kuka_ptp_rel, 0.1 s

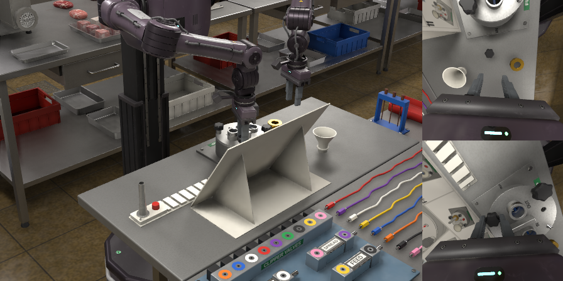R joints 90 13 -108 93 -72 -1 107, 437 -6 108, 0 0 -100, -89 46 0, 30. L joints 113 57 -128 118 -67 2 -137, 412 261 152, 0 -1 -100, -97 25 -1, 41. Torso joints 837. Base. Camera 1596 -1192 1013, -65 59 -49, 67 75 1

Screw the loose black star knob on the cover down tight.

R: PTP_REL {A1 -1.51, A2 0.32, A3 1.75, A4 -0.50, A5 -1.49, A6 -1.23, A7 11.70}
R: GRIP(0.5)
L: PTP_REL {A1 -0.08, A2 -0.04, A3 -0.03, A4 -0.10, A5 0.08, A6 -0.02, A7 -0.06}
